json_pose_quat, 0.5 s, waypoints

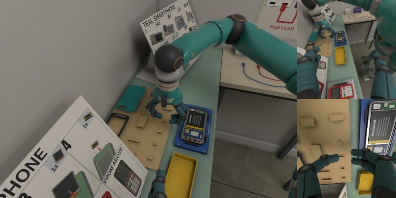R 501 -181 48, -4 0 -100, -100 2 4, 26, tips 0 -25 129, 12 18 131, -12 18 131. L 388 122 217, -12 -85 -51, -97 20 -11, 126, tips 0 75 145, 12 -74 147, -12 -74 147. Camera 430 236 536, 23 -69 -68, -95 -30 -2
{"right": {"position": [0.501, -0.181, 0.048], "rotation": [0.015, 0.699, -0.714, -0.013], "gripper": 0.026, "thumb": [0.000, -0.025, 0.129], "index": [0.012, 0.018, 0.131], "middle": [-0.012, 0.018, 0.131]}, "left": {"position": [0.388, 0.122, 0.217], "rotation": [0.352, 0.526, -0.690, 0.350], "gripper": 0.126, "thumb": [0.000, 0.075, 0.145], "index": [0.012, -0.074, 0.147], "middle": [-0.012, -0.074, 0.147]}}

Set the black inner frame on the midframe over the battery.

{"right": {"position": [0.600, -0.129, 0.038], "rotation": [0.020, 0.697, -0.716, -0.014], "gripper": 0.014, "thumb": [0.000, -0.016, 0.130], "index": [0.012, 0.015, 0.130], "middle": [-0.012, 0.015, 0.130]}, "left": {"position": [0.387, 0.122, 0.217], "rotation": [0.353, 0.526, -0.690, 0.350]}}
